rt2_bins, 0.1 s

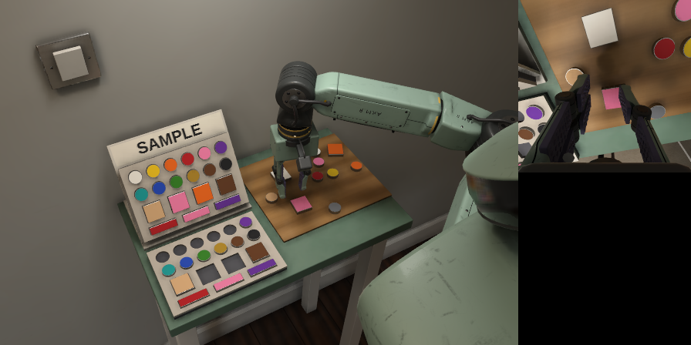R 657 -62 57, 0 1 -100, -32 -95 -1, 34. Base. Camera 63 354 833, 61 -35 -72, -51 -86 -1

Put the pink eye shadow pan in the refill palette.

0 135 110 128 128 128 128 182 128 128 128
